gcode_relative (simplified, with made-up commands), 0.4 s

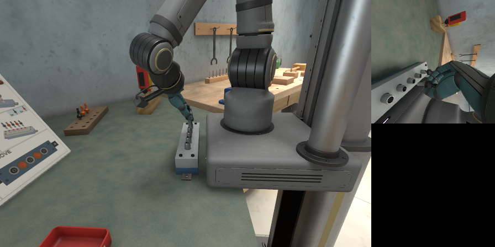R 225 29 982, -48 -13 -87, 26 -97 0, 15, tips 12 25 104, 20 53 105, 5 51 105. Base. Camera 179 516 1167, 10 -91 -39, -99 -10 -4

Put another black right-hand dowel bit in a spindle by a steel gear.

G91 G1 X1.2 Y-0.4 Z-0.8 A0.0 B0.0 C0.0 S0.5
